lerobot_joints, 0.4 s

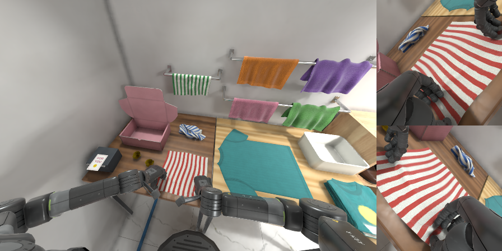R joints 42 25 -90 114 5 -80 79, 328 0 774, 0 0 -100, 97 25 0, 21, tips 16 33 122, 20 68 124, 4 70 124, -13 69 122, -27 71 109. L joints 18 57 -58 121 18 -51 46, 346 197 775, 0 0 -100, -93 37 0, 37, tips 15 -21 124, 21 -74 126, 4 -72 125, -13 -74 121, -28 -75 109. Torso joints 338. Base. Head 8 42. Camera 78 13 1435, 73 10 -68, 14 -99 0
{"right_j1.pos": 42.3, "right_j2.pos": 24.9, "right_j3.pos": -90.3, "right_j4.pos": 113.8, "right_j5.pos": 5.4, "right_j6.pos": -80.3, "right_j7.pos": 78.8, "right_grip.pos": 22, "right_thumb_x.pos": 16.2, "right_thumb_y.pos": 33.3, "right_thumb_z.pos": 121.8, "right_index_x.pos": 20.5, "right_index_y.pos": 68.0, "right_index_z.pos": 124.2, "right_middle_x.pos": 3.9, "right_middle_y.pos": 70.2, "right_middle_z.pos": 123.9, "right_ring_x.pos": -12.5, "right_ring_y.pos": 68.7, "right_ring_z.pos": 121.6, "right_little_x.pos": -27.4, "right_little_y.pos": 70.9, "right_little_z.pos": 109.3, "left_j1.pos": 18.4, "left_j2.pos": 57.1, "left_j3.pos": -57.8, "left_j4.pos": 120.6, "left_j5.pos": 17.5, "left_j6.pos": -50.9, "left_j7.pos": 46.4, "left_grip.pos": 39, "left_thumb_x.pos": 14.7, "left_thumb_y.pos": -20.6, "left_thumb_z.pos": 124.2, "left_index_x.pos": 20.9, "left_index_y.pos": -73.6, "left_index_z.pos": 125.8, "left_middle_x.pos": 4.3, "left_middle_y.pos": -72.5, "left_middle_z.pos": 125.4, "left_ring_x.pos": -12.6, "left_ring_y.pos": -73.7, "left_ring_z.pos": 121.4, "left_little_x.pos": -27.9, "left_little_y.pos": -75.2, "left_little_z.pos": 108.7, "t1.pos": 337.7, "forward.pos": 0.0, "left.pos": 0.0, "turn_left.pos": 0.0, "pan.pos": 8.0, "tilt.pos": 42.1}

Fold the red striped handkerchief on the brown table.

{"right_j1.pos": 42.1, "right_j2.pos": 24.9, "right_j3.pos": -90.4, "right_j4.pos": 113.5, "right_j5.pos": 5.6, "right_j6.pos": -80.2, "right_j7.pos": 78.7, "right_grip.pos": 24, "right_thumb_x.pos": 15.0, "right_thumb_y.pos": 29.3, "right_thumb_z.pos": 123.3, "right_index_x.pos": 20.5, "right_index_y.pos": 66.3, "right_index_z.pos": 125.2, "right_middle_x.pos": 3.9, "right_middle_y.pos": 67.9, "right_middle_z.pos": 124.8, "right_ring_x.pos": -12.5, "right_ring_y.pos": 63.6, "right_ring_z.pos": 121.6, "right_little_x.pos": -27.4, "right_little_y.pos": 65.4, "right_little_z.pos": 109.3, "left_j1.pos": 18.4, "left_j2.pos": 56.9, "left_j3.pos": -58.1, "left_j4.pos": 120.1, "left_j5.pos": 17.8, "left_j6.pos": -51.0, "left_j7.pos": 46.2, "left_grip.pos": 40, "left_thumb_x.pos": 14.7, "left_thumb_y.pos": -20.6, "left_thumb_z.pos": 124.2, "left_index_x.pos": 20.8, "left_index_y.pos": -73.3, "left_index_z.pos": 125.6, "left_middle_x.pos": 3.5, "left_middle_y.pos": -73.3, "left_middle_z.pos": 125.3, "left_ring_x.pos": -12.5, "left_ring_y.pos": -73.7, "left_ring_z.pos": 121.4, "left_little_x.pos": -27.9, "left_little_y.pos": -73.8, "left_little_z.pos": 108.7, "t1.pos": 337.5, "forward.pos": -0.3, "left.pos": -0.2, "turn_left.pos": 0.0, "pan.pos": 8.1, "tilt.pos": 42.1}
